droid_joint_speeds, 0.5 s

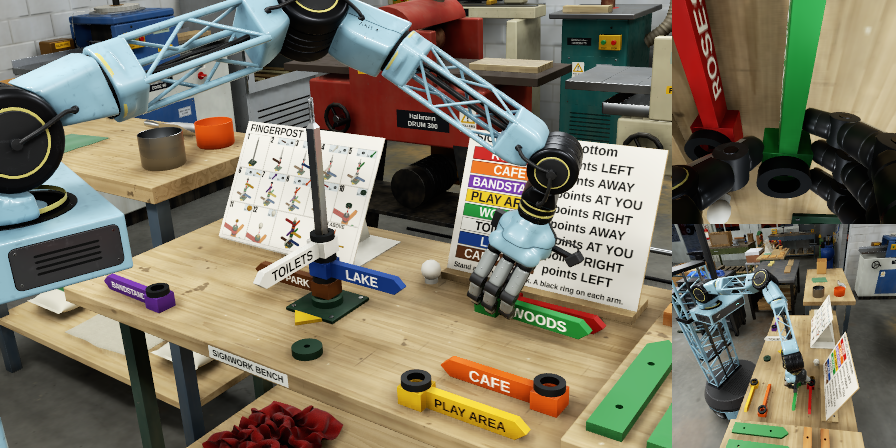R joints -6 75 -44 72 64 72 109, 805 -154 70, -11 32 -94, -95 -32 0, 38, tips 0 -29 175, 30 21 176, 0 33 178, -30 32 178. Torso joints 585. Base. Camera -79 -1100 711, 47 81 -36, 85 -53 -7

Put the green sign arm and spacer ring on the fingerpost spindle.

[-0.30, -0.39, -0.11, 0.30, -0.40, 0.16, -0.54, 0.85, 0.000, 0.018, -0.009, 0.000, -0.010, -0.003, 0.000, -0.012, -0.004, 0.000, -0.010, -0.004, -0.001, 0.000, 0.000, 0.000]
